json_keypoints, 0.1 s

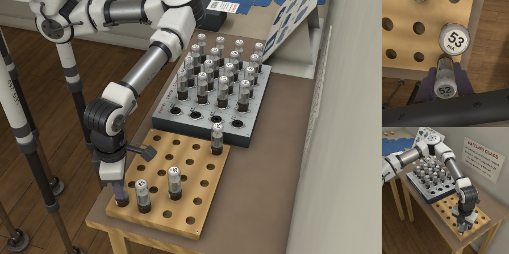R 536 -345 74, 2 -1 -100, 32 -95 1, 29. Base. Camera 879 -885 861, -21 69 -69, 96 28 -1
{"arm": {"points": [534.5, -344.5, 193.6, 528.4, -322.0, 73.3, 544.3, -368.9, 73.9]}, "base": [0.0, 0.0, 0.000]}

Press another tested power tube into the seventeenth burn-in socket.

{"arm": {"points": [534.5, -344.5, 209.6, 529.7, -325.8, 89.4, 543.0, -365.1, 89.9]}, "base": [0.0, -0.1, 0.000]}
